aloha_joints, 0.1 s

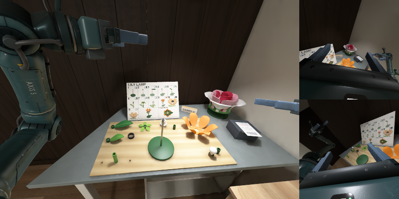R joints 28 44 20 101 -60 87 -17, 438 -301 376, 34 94 -7, 86 -34 -37, 110. L joints 72 35 -13 129 -115 82 33, 427 125 541, 76 -64 -7, -64 -77 5, 110. Torso joints 428. Base. Head 10 29. Camera 118 15 533, 86 15 -48, 17 -99 0
[1.262, 0.617, -0.230, 2.249, -2.013, 1.424, 0.569, 1.00, 0.494, 0.768, 0.352, 1.769, -1.056, 1.513, -0.299, 1.00, 0.428, 0.000, 0.000, 0.000, 0.171, 0.503]

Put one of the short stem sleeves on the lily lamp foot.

[1.260, 0.618, -0.227, 2.248, -2.010, 1.424, 0.568, 1.00, 0.495, 0.768, 0.351, 1.771, -1.056, 1.511, -0.297, 1.00, 0.428, 0.025, -0.026, 0.105, 0.171, 0.503]
